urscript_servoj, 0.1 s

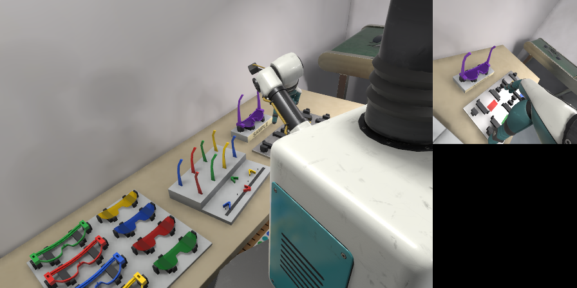R joints 39 8 80 -14 -89 46, 603 -351 182, 9 11 -99, 64 -77 -3, 96, tips 15 -12 123, 24 105 124, 6 106 125, -10 40 66, -21 39 60. Torso joints 433. Base. Camera -131 222 697, 75 -34 -56, -46 -88 -9
servoj([0.6777, 0.1466, 1.3954, -0.2407, -1.5502, 0.8010])
rq_move(0)
set_thumb([0.015, -0.012, 0.123])
set_index([0.024, 0.105, 0.124])
set_middle([0.006, 0.106, 0.125])
set_ring([-0.010, 0.040, 0.066])
set_little([-0.021, 0.039, 0.060])
set_torso([0.433])
set_base([0.000, 0.000, 0.0000])

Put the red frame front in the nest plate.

servoj([0.6913, 0.1169, 1.3587, -0.3216, -1.5498, 0.7402])
set_index([0.023, 0.106, 0.124])
